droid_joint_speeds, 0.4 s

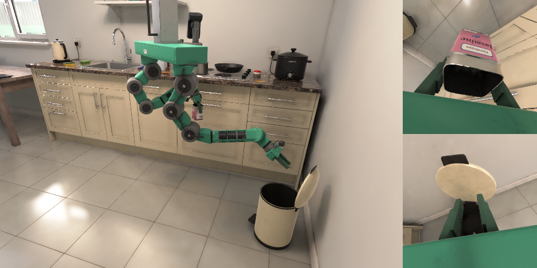R joints 41 -27 50 73 143 55 13, 398 -671 597, 39 -71 -59, -88 -48 0, 30. L joints -18 -52 62 112 126 137 134, 323 138 695, 25 -5 -97, 20 98 0, 73. Torso joints 29. Base. Camera -606 -1290 1271, 51 76 -41, 84 -55 2

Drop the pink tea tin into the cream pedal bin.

[-0.07, -0.71, 0.07, 0.68, -0.07, 0.06, 0.06, 0.20, 0.00, 0.00, 0.00, 0.00, 0.00, 0.00, 0.00, 0.40, 0.000, 0.000, 0.000, 0.000]
